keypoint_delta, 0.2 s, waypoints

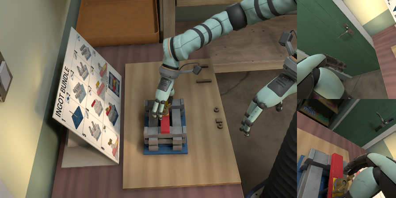R 8 830 712, 1 100 0, -53 0 -85, 58, tips 13 4 105, 18 75 105, 3 75 105. L 209 560 446, 0 100 0, 84 0 54, 81, tips 13 10 103, 18 -89 104, 3 -90 105. Base. Camera 962, -4 74 67, 100 5 0

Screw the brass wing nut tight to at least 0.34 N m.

R499500500485500512515500488t500498500i500502500m500502500 L500500500500500500500500500 B500500500
